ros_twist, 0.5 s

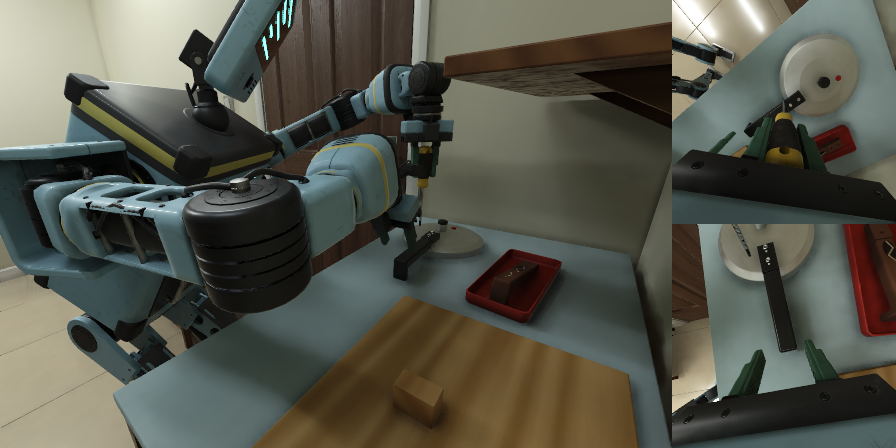R 522 38 94, 21 42 -88, 90 -44 0, 54. L 575 197 216, 0 -1 -100, 97 25 0, 33. Base. Camera 529 -571 349, -22 92 -33, 98 22 -3

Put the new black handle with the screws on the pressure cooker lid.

right_twist: {linear: {x: 0.012, y: 0.015, z: -0.033}, angular: {x: 0.00, y: 0.00, z: 0.02}}
right_gripper: {position: 0.054}
left_twist: {linear: {x: -0.001, y: 0.000, z: -0.001}, angular: {x: 0.00, y: 0.00, z: 0.02}}
left_gripper: {position: 0.000}
cmd_vel: {linear: {x: 0.000, y: 0.000}, angular: {z: 0.000}}
